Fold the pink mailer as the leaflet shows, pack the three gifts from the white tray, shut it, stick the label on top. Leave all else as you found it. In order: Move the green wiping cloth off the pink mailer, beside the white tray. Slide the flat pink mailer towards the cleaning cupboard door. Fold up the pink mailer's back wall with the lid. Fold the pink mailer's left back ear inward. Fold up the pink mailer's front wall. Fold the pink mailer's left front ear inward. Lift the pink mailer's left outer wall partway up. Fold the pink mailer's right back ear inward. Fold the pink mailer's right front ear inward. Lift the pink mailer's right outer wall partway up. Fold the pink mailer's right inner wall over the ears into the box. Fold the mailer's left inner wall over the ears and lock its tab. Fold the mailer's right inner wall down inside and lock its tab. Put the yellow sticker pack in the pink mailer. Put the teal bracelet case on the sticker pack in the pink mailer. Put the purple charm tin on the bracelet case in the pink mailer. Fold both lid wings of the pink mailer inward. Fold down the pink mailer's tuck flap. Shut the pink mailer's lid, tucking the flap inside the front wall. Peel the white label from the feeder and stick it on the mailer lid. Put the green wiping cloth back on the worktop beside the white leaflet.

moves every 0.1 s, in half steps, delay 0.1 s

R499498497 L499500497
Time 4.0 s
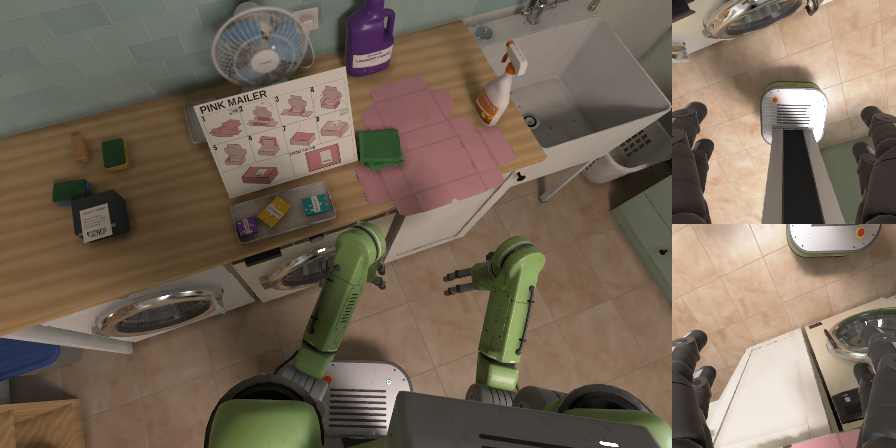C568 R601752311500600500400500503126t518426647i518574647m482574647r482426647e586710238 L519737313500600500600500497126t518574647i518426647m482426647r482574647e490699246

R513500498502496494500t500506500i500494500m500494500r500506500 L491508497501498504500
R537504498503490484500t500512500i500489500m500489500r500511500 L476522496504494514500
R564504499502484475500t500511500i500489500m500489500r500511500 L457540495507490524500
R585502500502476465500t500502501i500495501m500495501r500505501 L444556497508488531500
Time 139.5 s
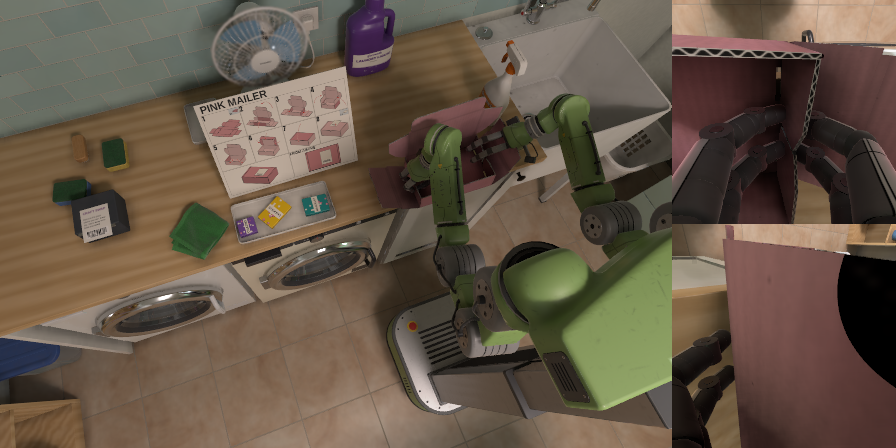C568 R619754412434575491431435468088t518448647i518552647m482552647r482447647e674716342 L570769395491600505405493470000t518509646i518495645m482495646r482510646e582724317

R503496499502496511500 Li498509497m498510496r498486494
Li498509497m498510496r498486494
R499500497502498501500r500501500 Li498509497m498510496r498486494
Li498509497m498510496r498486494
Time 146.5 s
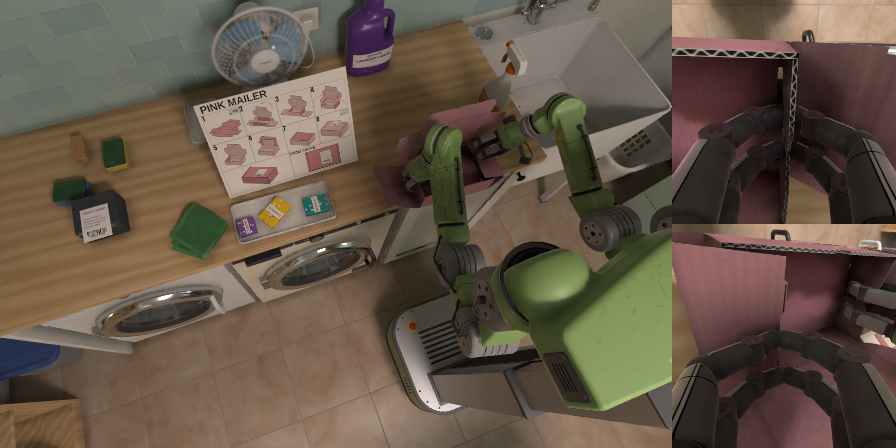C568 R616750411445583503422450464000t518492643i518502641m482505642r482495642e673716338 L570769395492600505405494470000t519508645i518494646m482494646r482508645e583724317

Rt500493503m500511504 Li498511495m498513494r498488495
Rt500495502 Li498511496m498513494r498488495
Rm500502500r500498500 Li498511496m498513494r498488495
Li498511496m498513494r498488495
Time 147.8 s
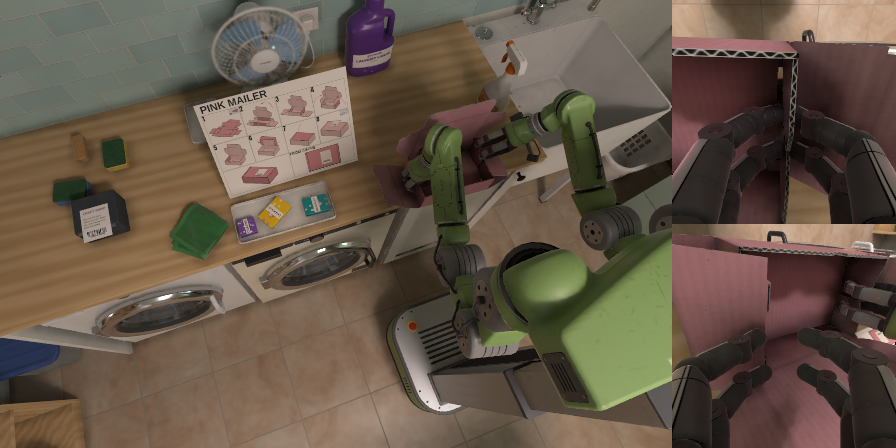C568 R620748412442581501424446464027t518477647i518520647m482520647r482480647e674717339 L570769395492600505405494470000t519508645i518494646m482494646r482508645e583724317

R528492506499500504500t500495500i500503500m500503500r500497500 Li498511495m498513494r498488495
R530496506499498504500t500493499i500506500m500506500r500494500 L498510495i498511495m498513494r498488495
R531498509499498504500i500504500m500504500r500496500 Li498511496m498513495r498488496
R533500509499500504500t500495500i500506500m500506500r500494500 Li498511495m498513494r498488495
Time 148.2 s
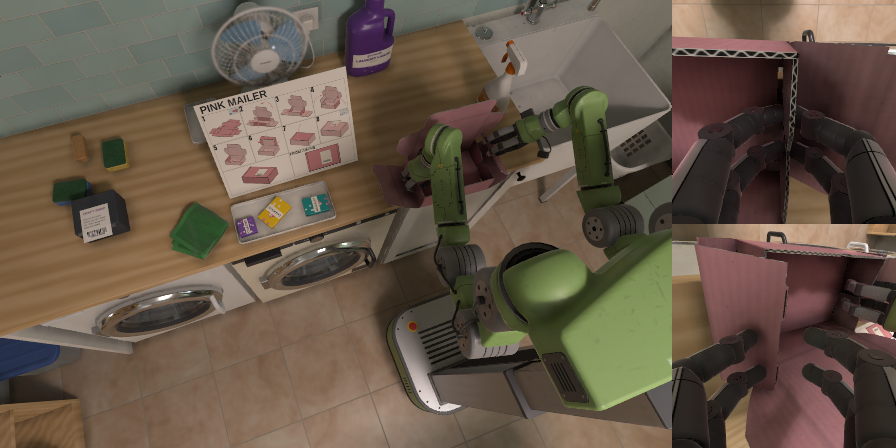C568 R626746414439580500426444464039t518470647i518525647m482525647r482475647e675716340 L570769395492600505405494470000t519508645i518494646m482494646r482508645e582723317

R533500509499500504500t500499500i500505500m500505500 Li498511495m498513494r498488495
R532504507498498506500t500499501i500506500m500506500r500495500 Li498511495m498513494r498488495
R530506506498498506500t500499500r500496500 Li498511496m498513494r498488495
R525510507496498505500t500497500i500505500m500505500r500495500 Li498511496m498513494r498488495
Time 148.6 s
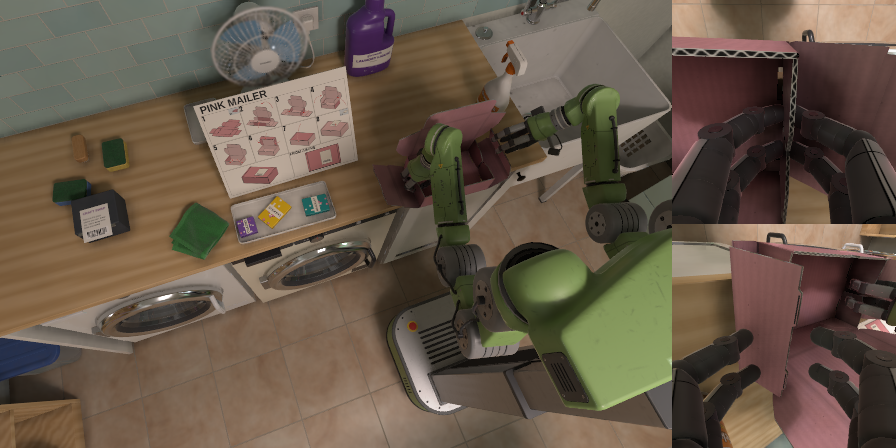C568 R634746416436577499428440464049t518466647i518531647m482531647r482469647e677716342 L570769395492599505405493470000t519508645i518494646m482494646r482508646e583723317

R521510505496498505500t500498500i500503500m500503500r500497500 Li498511496m498513494r498488495
R512516502496500505500t500496500i500505500m500505500r500494500 Li498511495m498513494r498488495
R504520499496500505500t500498500i500503500m500503500r500497500 Li498511495m498513494r498488495
R501524498496498505500t500494500i500506500m500506500r500494500 Li498511495m498513494r498488495
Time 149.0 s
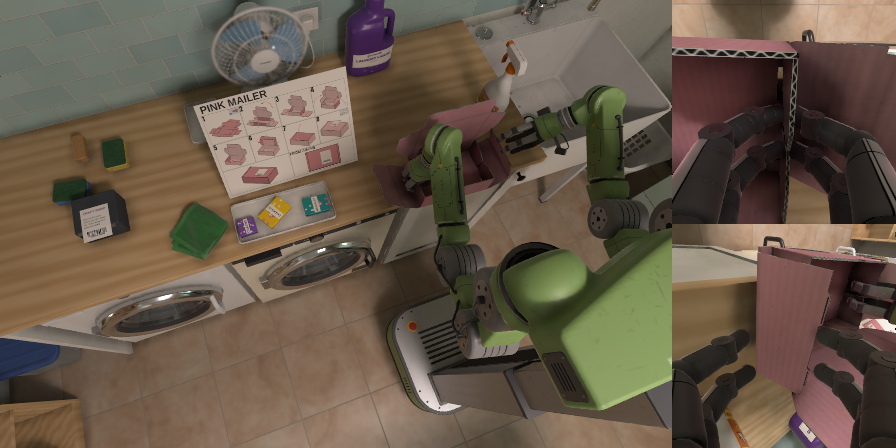C568 R638749417433574496431436465056t518464647i518536647m482536647r482464647e679716344 L570769395491599505405493470000t519508645i518494646m482494646r482508646e583723317

R498524499496498505500t500498500i500502500m500502500r500498500 Li498511496m498513494r498488495
R496526499495498507500t500494500i500506500m500506500r500493500 Li498511496m498513494r498488495
R493526495495500507500t500498500i500503500m500503500r500497500 Li498511496m498513494r498488495
R489524494496500505500t500494500i500507500m500507500r500493500 Li498511495m498513494r498488495
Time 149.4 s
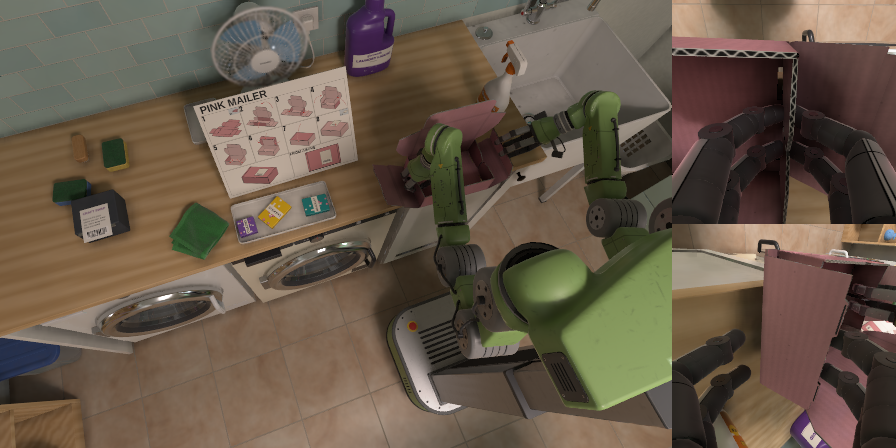C568 R638754417430571492435432466065t518459647i518541647m482540647r482459647e679718345 L570769395491599505405493470000t519508645i518494646m482494646r482508646e583723317

R485522495497500503500t500498500i500503500m500503500r500498500 Li498511495m498513494r498488495
R477516492t500493500i500507500m500507500r500493500 Li498511495m498513494r498488495
R472510490t500497500i500503500m500503500r500497500 Li498511496m498513494r498488495
R470500487t500493500i500507500m500507500r500493500 Lt501490496i498511496m498513494r498488495
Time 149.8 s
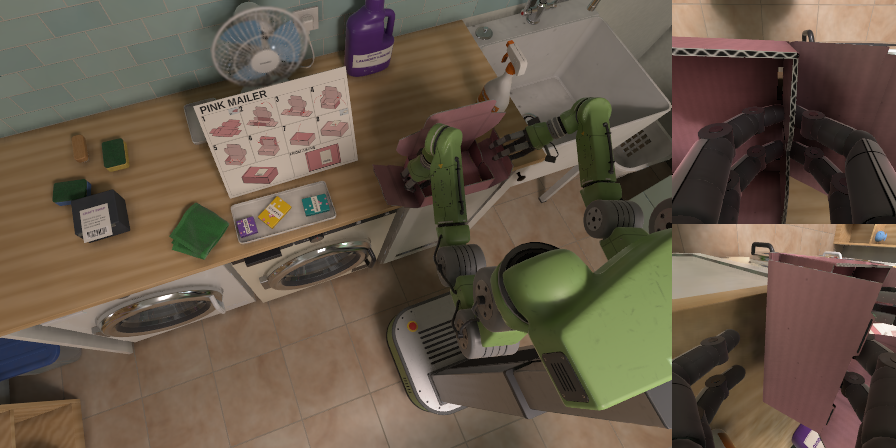C568 R635759416428569490437429468076t518454647i518546647m482546647r482454647e679720345 L570769395491599505405493470000t519508645i518494646m482494646r482508646e583723317

R470492487t500498500i500502500m500503500r500497500 Li498511496m498513494r498488495
R478488490499498502500t500494500i500506500m500506500r500494500 Li498511495m498513494r498488495
R483484494498498506500t500498500i500502500m500502500r500498500 Li498511495m498513494r498488495
R487482495497500508500t500496500i500504500m500504500r500496500 Li498511495m498513494r498488495
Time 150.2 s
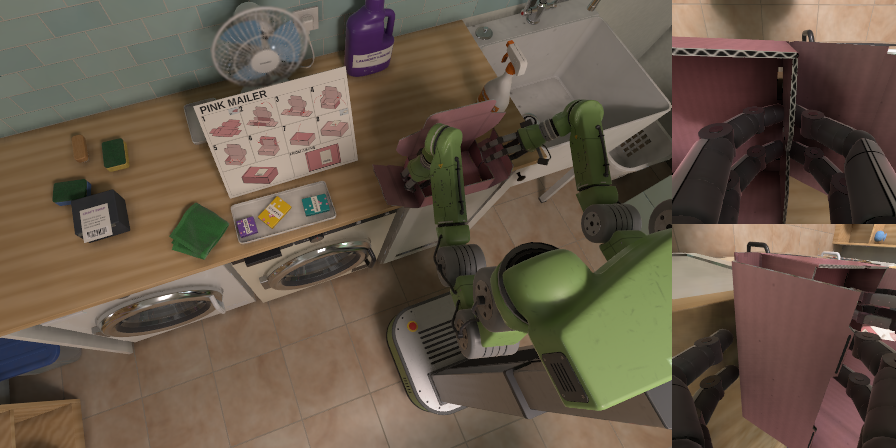C568 R629758414428568490437429468087t518448647i518552647m482552647r482448647e678720343 L570769395491599505405493470000t519508645i518494646m482494646r482508646e583723317

R489482496499498508500 Li498511495m498513494r498488495
R489482494499498508500r500498500 Lt500490495i498511495m498513494r498488495
R487482495497498508500 Li498511495m498513494r498488495
R485486495497498509500 Li498511495m498513494r498488495
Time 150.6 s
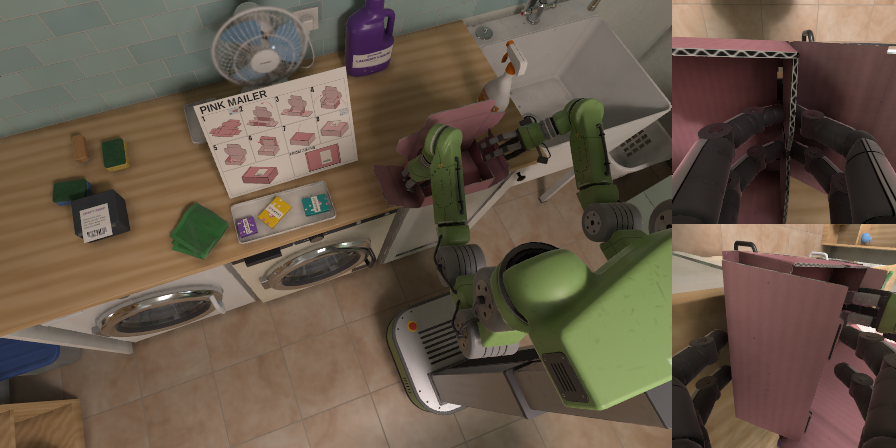C568 R627755413424564488442425468094t518445647i518555647m482555647r482444647e678720343 L570769395491599505405493470000t519508645i518494646m482494646r482508646e582723317

R483486494497498509500 Li498511495m498513494r498488495
R484488492497498509500 Li498511495m498513494r498488495
R484490492497498508500r500501500 Li498511495m498513494r498488495
R486494493497498508500 Li498511495m498513494r498488495
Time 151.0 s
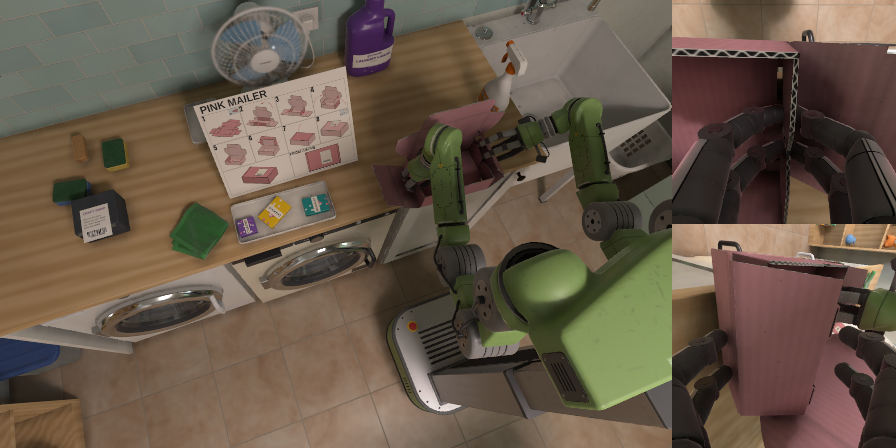C568 R624752412420558486448421469095t518444647i518555647m482555647r482443647e677719344 L570769395491599505405493470000t519508645i518494646m482494646r482508646e583723317

R485494495499498510500 Li498511495m498513494r498488495
Rr500502500 Li498511495m498513494r498488495
R495498496499500502500 Li498511495m498513494r498488495
Rr500503500 Li498511496m498513495r498488495
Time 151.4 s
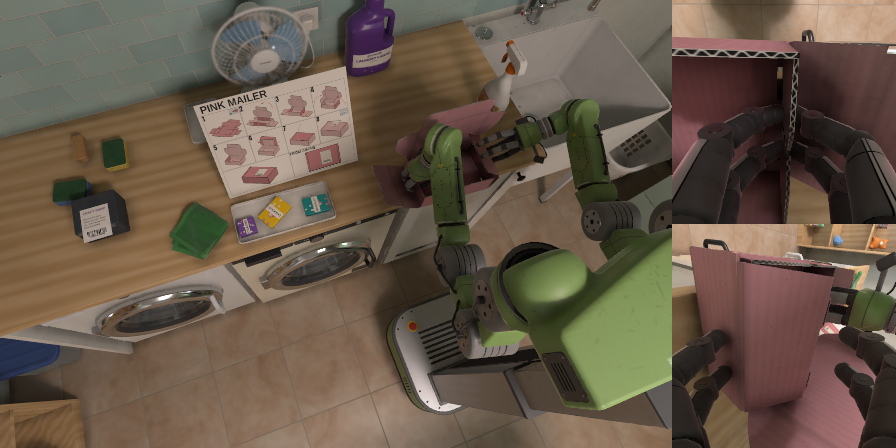C568 R621750411417554484452418470096t518443647i518555647m482555647r482442646e677719344 L570769395491599505405493470000t519508645i518494646m482495646r482508646e582723317

R496500499i500501499 Li498511496m498513495r498488495
Rr500503500 Li498511495m498513494r498488495
R498500499499500502500i500499500m500498500 Li498512495m498513494r498488495
R501502498497498508500t500506500i500492500m500492500r500510501 Li498512495m498513494r498488495
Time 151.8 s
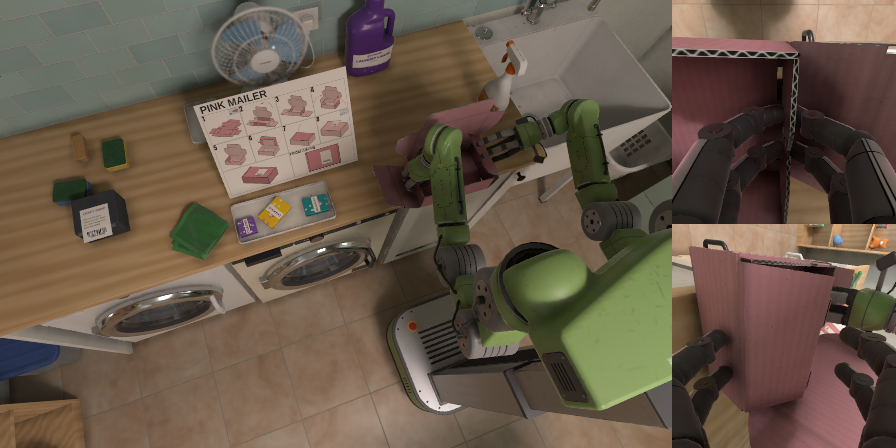C568 R621750411417554484452418470096t518444647i518556647m482555647r482443646e677719344 L570769395491599505405493470000t519508645i518494646m482495646r482508646e582723317

R504502499496498511500t500507501i500491501m500491501r500511502 Li498511495m498513494r498488495
R506504502496498511500t500507500i500491500m500492500r500511501 Li498511495m498513494r498488495
R504504501497498508500t500506500i500494500m500494500r500509500 Li498511496m498513495r498488495
R500504500501500504500t500505500i500495500m500495500r500508500 Li498511496m498513495r498488495
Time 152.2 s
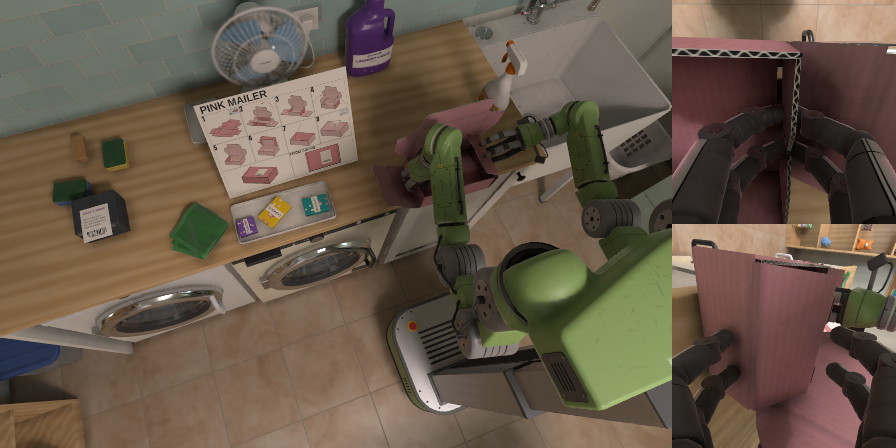C568 R623751412414548482458414472080t518451647i518547647m482546647r482451647e678720346 L570769395491599505405493470000t519508645i518494646m482495646r482509646e582723317

R498504499t500505500i500495500m500495500r500508500 Li498511496m498513495r498488495
R497506497500500500500t500506500i500494500m500494500r500509500 Li498511495m498513494r498488495
R496506499499500496500t500506499i500494499m500494499r500509499 Li498511495m498513494r498488495
R496506499503502492500t500507499i500493499m500492499r500511499 Li498511495m498513494r498488494
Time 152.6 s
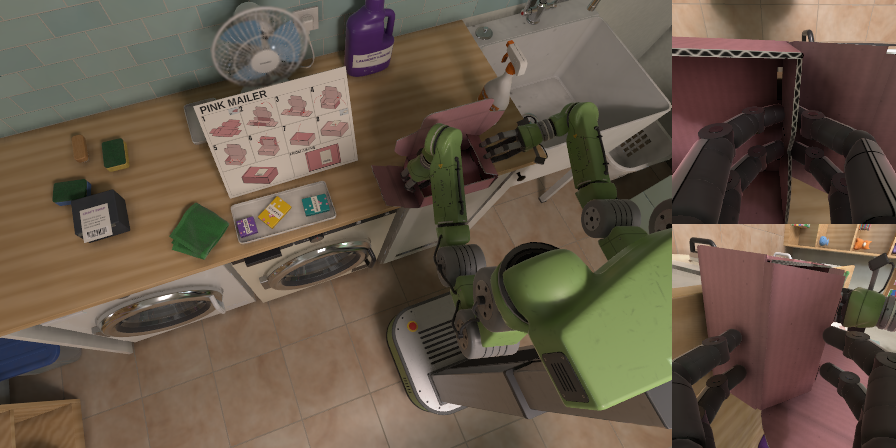C568 R623752412414547482459414471067t518457647i518540647m482540647r482457647e678720346 L570769395491599505405493470000t519508645i518494646m482495646r482509646e582723317

R496506499504502489500t500506499i500493499m500493499r500510499 Li498511495m498512494r498487494
R494506498505502485500t500506500i500493499m500493499r500510499 Li498511495m498512494r498487494
R492506497505504480500 Li498511496m498512495r498487495
R491504497506504477500t500501500i500499500m500499500r500504500 Li498511496m498512495r498487495
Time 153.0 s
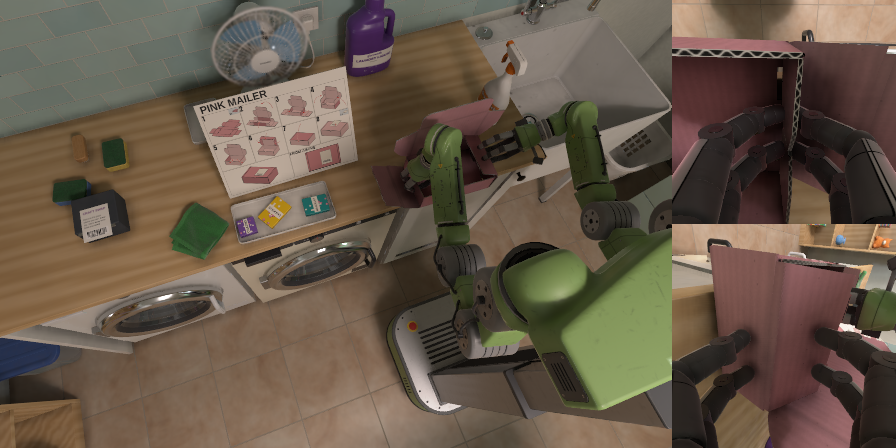C568 R622754412418556485450419470052t518465646i518533646m482532646r482465646e677720345 L570769395491599505405493470000t519508645i518494646m482495645r482509646e582723317

R489504496509504474500t500499501i500502501m500504501r500500501 Li498511496m498512495r498487495
R489504496510506472500t500497501i500505501m500506501r500497501 Li498511495m498512494r498487494
R489504496509506469500 Li498511495m498512494r498487494
R487506495509506469500t500499500i500504500 Li498511495m498512494r498487494
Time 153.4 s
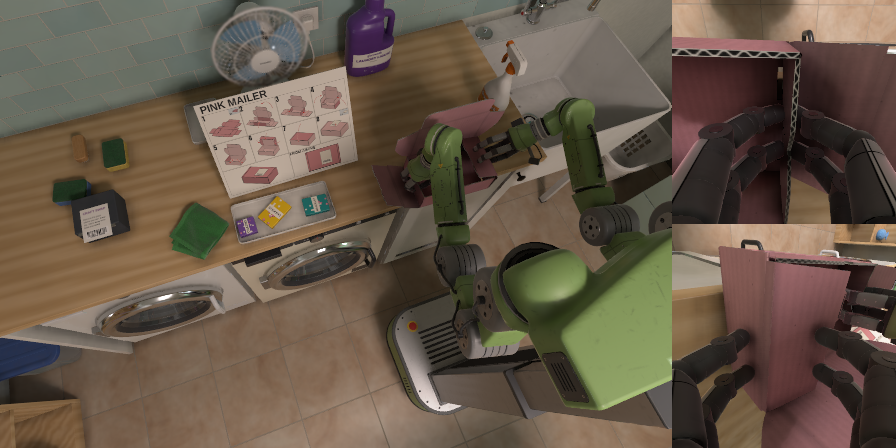C568 R621755412431572492434433467056t518463647i518535646m482535647r482463647e676720342 L570769395491599505405493470000t519508645i518494646m482495646r482509646e582723317

R487506495511506470500t500499500m500502500r500499500 Li498511495m498512494r498488495
R489504496513504470500i500502501 Li498511495m498512494r498488495
R489504496513506470500 Li498511495m498512495r498488495
R489504496512506472500r500501500 Li498511495m498512495r498488495
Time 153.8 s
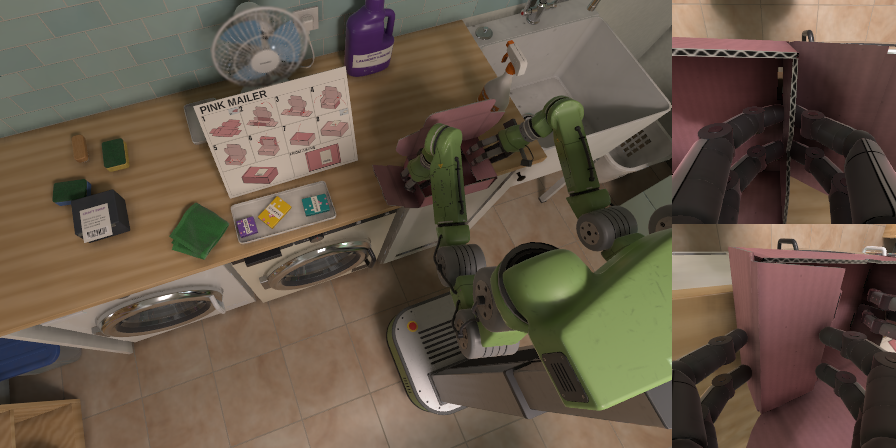C568 R619757412449586501419452465061t518462647i518539647m482537647r482461647e673719339 L570769395491599505405493470000t519508645i518494646m482495645r482509645e582723317

R491506497511506474500 Li498511495m498512495r498488495
R491506497511506474500t500501499 Li498512495m498513494r498488495
R492506497510504478500i500500499 Li498512495m498513494r498488495
R494502498507502487500 Li498512495m498513494r498488495
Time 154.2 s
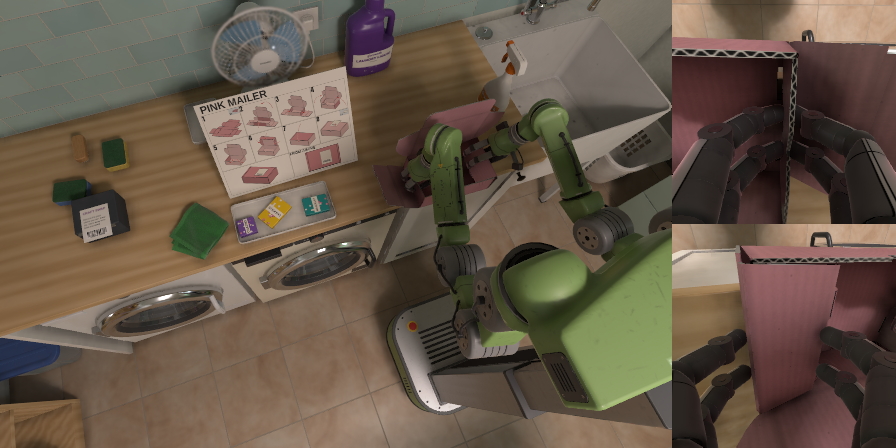C568 R618759412467594510410472466061t518461647i518539647m482537647r482461647e671719338 L570769395491599505405493470000t519508645i518494646m482495645r482509645e583723317

R496500499502502494500 Li498512495m498513495r498488495
R498500499r500502499 Li498512495m498513495r498488495
Li498512495m498513495r498488495
Ri500497500m500497500r500501499 Li498512495m498512494r498488495
R502498501503500499500t500505500i500492500m500492499r500508499 Li498512495m498512494r498488495
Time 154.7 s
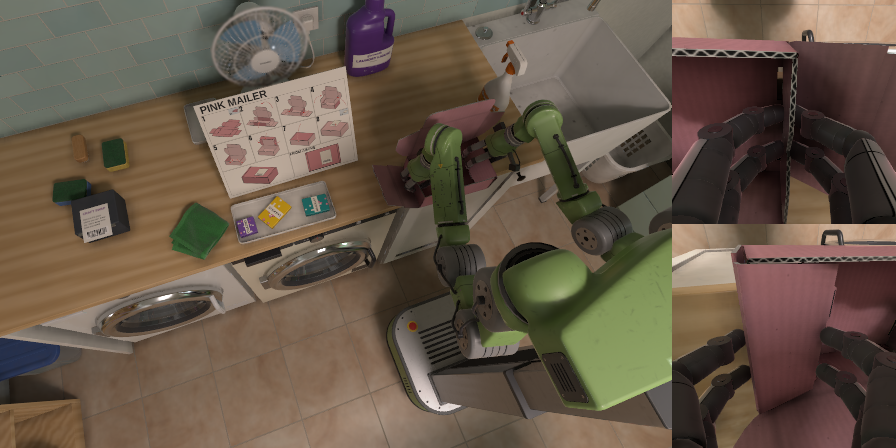C568 R618759412471595512409476467061t518461646i518539646m482537647r482462646e670719338 L570769395491599505405493470000t519508645i518494646m482495646r482509645e582723317

R503498503505500498500t500517497i500476495m500476494r500525495 Li498512495m498512494r498488495
Rt500527493i500462488m500464487r500538488 Li498512495m498512495r498488495
R500500500i500462487m500471489r500534489 Li498512495m498512495r498488495
R496504499499500497500t500514497i500472492m500491498r500522494 Li498512495m498512495r498488495
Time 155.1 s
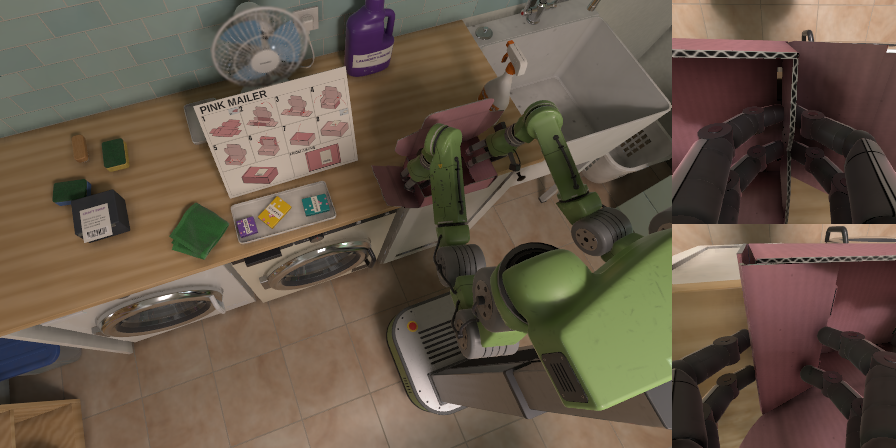C568 R619759412472595514408478466051t518469645i518536647m482519642r482468645e670719337 L570769395491599505405493470000t519508645i518494646m482495645r482509645e582723317

R496510499498502493500t500505499i500484496m500501502r500512498 Li498511495m498512495r498488495
R497514497499502491500t500502500i500495499m500501501r500504500 Li498511495m498512495r498487495
R497516497501502490500t500500499i500501500m500501500r500500499 Li498511496m498512495r498487495
R498520495500504487500t500500499r500500499 Li498511496m498512495r498487495
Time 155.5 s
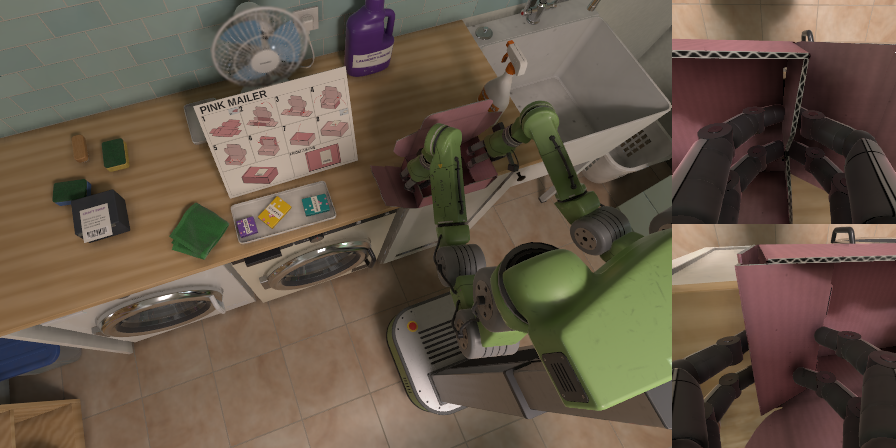C568 R619760413476596515407482467048t518470646i518534647m482515641r482469646e669719338 L570769395491599505405493470000t519508645i518494645m482495646r482509646e582723317

R499524496496504486500t500500501i500498500m500509507r500501501 Li498511496m498512495r498487495
R501528496496502486500t500507500i500491499m500503506r500510500 Li498512495m498512494r498487494
R503534497496502486500t500508499i500488498m500500505r500512499 Li498512495m498512494r498487494
R505542498493502485500t500509499i500487498m500499504r500513498 Li498512495m498512494r498487494
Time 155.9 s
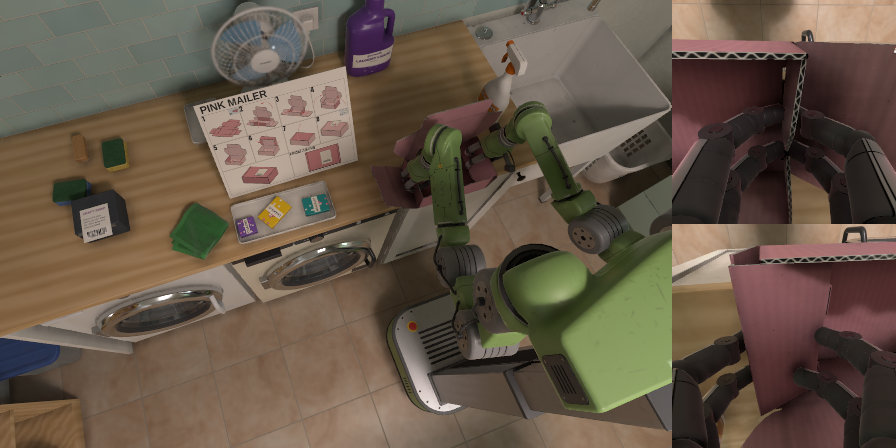C568 R618760413483597516406489468050t518468646i518534646m482515640r482467646e667719339 L570769395491599505405493470000t519508645i518494646m482495646r482509646e582723317

R507548498490502481500t500510498i500486498m500498504r500514497 Li498512495m498512495r498487495
R508552501486504480500t500511498i500485498m500497504r500516497 Li498512495m498512495r498487494
R512558502482502479500t500512497i500484497m500496504r500517496 Li498512495m498512494r498487494
R516562503485502482500t500513497i500483497m500495504r500519496 Li498512495m498512494r498487494
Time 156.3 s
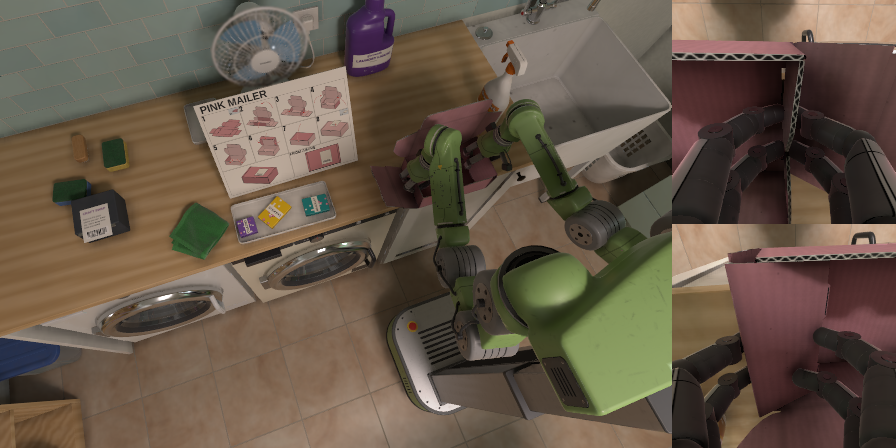C568 R618760413490599513405495470048t518468647i518533645m482515638r482468646e664717342 L570769395491599506405494469000t518508645i518494646m482495646r482509646e582723317

R518566502t501514497i500482497m500494505r500520496 Li498512495m498512494r498487494
R522570504t501515496i500480497m500493505r500521495 Li498512495m498512494r498487494
R501504509498500499500t500516495i500479496m500492504r500522494 L501504509498500499500i498512495m498512494r498487494
R501504509498500499500t500517495i500477495m500490504r500523494 Li498512495m498512494r498487494
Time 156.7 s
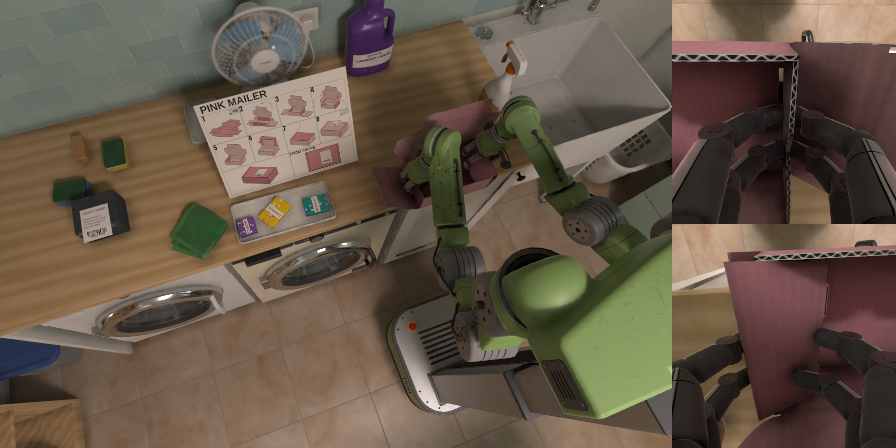C568 R618761413493599511405496469048t518468647i518533645m482515636r482468646e663716344 L569769394492599506405494469000t518508645i518494646m482495646r482509646e582724317

Rt500517495i500475493m500489501r500525493 Li498512495m498512495r498487495
Rt500518494i500474492m500488499r500526492 Li498512495m498512495r498487495
Rt500519495i500473492m500486499r500527492 Li498512495m498512495r498487495
Rt500520494i500471491m500485498r500528491 Li498512495m498512494r498487494
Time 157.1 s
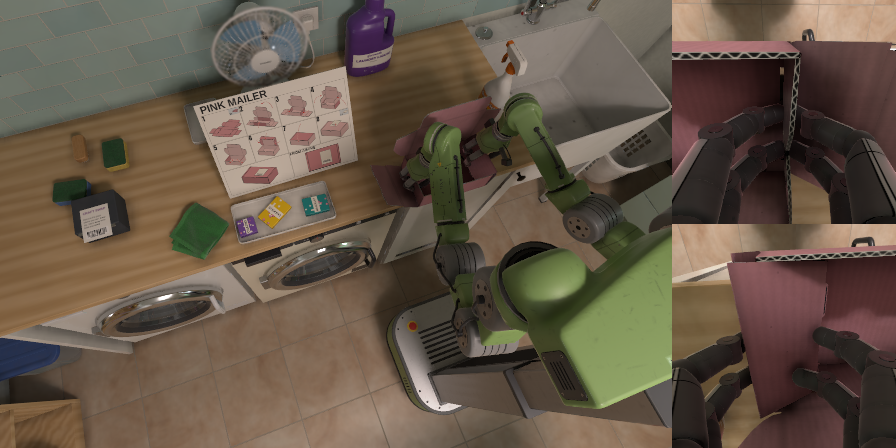C568 R618760415491599511405494469048t518469646i518533647m482515639r482469646e664716344 L570769396492600505405494470000t519508645i518494646m482495646r482509646e582723318

Rt500521494i500470490m500484497r500529490 Li498512495m498512494r498487494
Rt500522493i500469489m500483496r500531489 Li498512495m498512494r498487494
Li498512495m498512494r498487494
Rt501523492i500467487m500481495r500533488 Li498512495m498512494r498487494
